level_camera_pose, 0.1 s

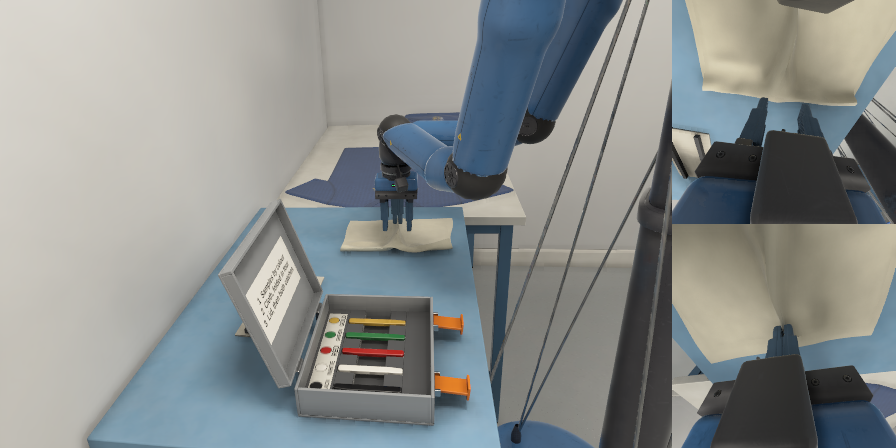R 126 555 1262, 0 100 0, -99 0 13, 3. L 110 508 1118, 0 100 0, 99 0 -16, 45. Base. Camera 579, -3 41 91, 100 7 0
R531639566500600500401500513003 L528627530500600500599500484045 B500500500

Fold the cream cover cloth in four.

R532639566500600500401500513005 L528627529
